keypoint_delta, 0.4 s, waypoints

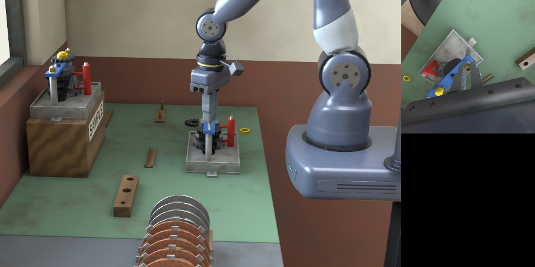R 32 524 1474, 0 100 0, -50 0 -87, 12. Camera 669, 1 36 93, 100 -2 0

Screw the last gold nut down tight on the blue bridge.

R500510500497500497502500504
